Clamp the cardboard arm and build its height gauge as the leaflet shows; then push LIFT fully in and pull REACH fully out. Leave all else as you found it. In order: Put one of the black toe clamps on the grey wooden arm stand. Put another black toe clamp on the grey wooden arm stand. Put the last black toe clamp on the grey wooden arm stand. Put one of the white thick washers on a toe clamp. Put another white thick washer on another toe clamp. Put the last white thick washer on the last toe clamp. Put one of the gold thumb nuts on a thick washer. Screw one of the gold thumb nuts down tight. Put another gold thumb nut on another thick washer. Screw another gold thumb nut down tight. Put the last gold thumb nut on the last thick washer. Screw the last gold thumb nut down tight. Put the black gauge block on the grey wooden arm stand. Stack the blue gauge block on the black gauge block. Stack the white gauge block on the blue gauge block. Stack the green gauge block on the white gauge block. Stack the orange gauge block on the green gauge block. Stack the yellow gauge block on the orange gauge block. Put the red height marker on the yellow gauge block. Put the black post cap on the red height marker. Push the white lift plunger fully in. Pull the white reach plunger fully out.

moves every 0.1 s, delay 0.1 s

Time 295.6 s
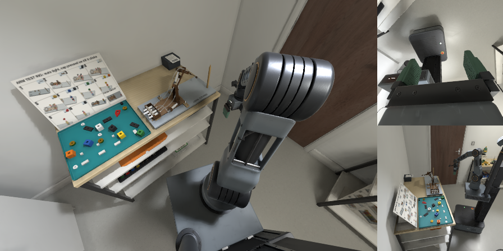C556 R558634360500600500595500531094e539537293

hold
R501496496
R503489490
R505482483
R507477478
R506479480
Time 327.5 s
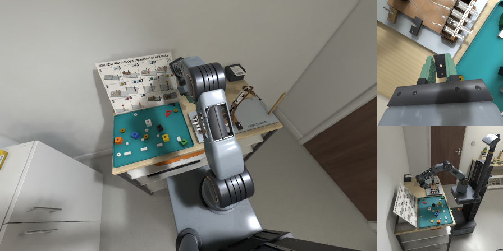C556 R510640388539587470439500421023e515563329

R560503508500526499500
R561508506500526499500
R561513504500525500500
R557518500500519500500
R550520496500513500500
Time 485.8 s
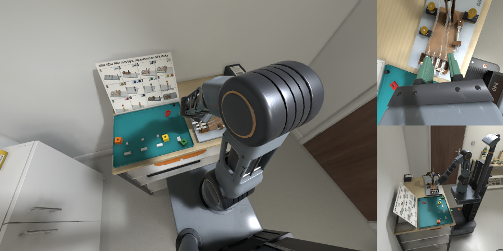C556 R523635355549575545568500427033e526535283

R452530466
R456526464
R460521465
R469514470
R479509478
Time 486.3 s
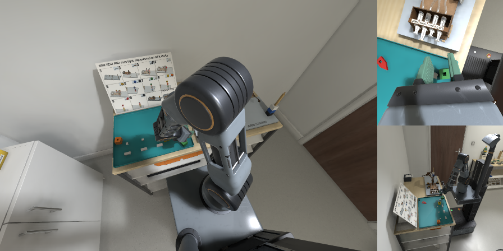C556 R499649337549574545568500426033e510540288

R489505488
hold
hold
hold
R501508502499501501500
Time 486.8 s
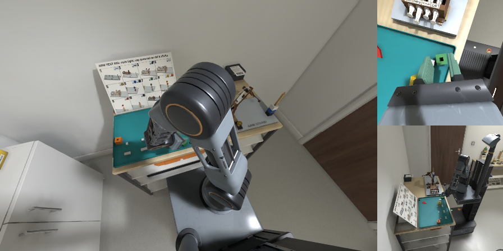C556 R493651331549575545567500426033e506541287

R502516503
R502522503
R501522501500501500500
R501519501
R500514500
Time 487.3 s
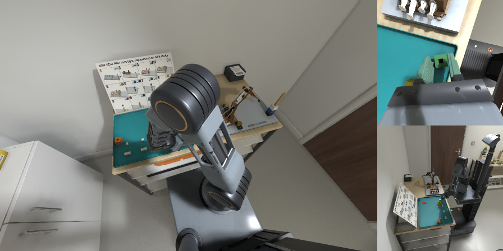C556 R494660332549576543566500425033e498546293

R500507500
R500502500
hold
R501500500500500500467
R500500500
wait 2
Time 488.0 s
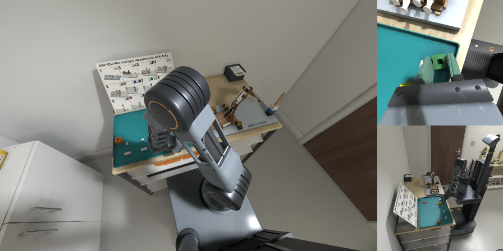C556 R494663332549576543566500425033e497547294

hold
hold
hold
hold
R500490500
R501479501
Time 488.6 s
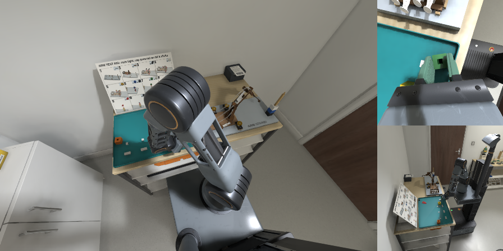C556 R494661332549576543566500425029e498546293

R508475506
R516475514
R526470522
R535463527
R541460529
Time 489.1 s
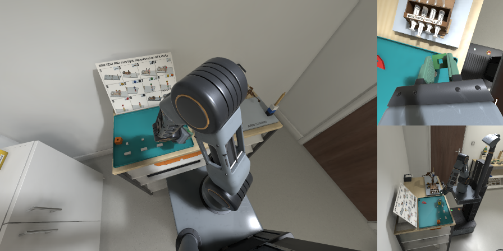C556 R504646341549576543566500425029e515538288

R544460529
R547461528
R550461528500499499500
R551464527500496499500
R551466526501492499500
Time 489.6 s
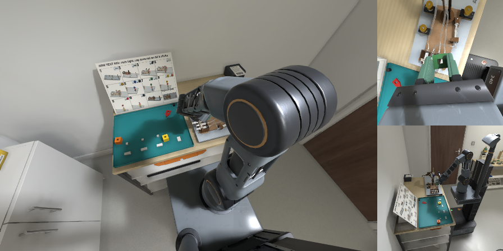C556 R528626356547576544568500427029e531534275

R552467524501486500500
R552470522500482500500
R547475519500482499500
R539481516501484499500
R535484514501485500500
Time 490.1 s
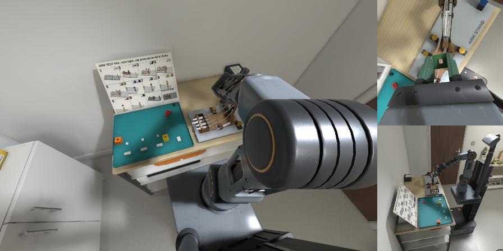C556 R551613367535576554584500446029e533534266

R534486512500486500500
R533488511500487499500
R531489510500488499500
R531490509500488500500
R532492509500487500500
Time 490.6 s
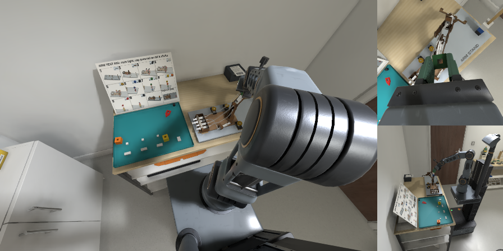C556 R570606373519576562595501470029e532534270

R535493509501486499500
R536493509501485499500
R542494509500482500500
R552496510500477500500
R559501511500475500500
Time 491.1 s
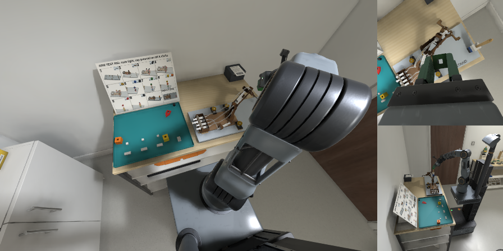C556 R588603378502576565600501496029e539535280

R562506510501475500500
R558513509501481500500
R554519508501489500500
R542521507500496499500
R528518506500499499500
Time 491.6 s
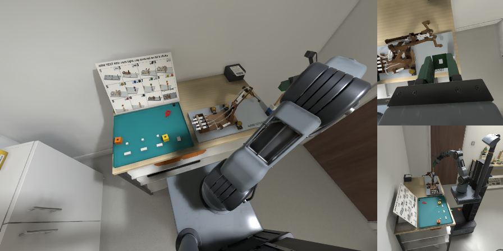C556 R618609384480575562596502529029e565547298

R514511504
R506505502
hold
hold
R499500500
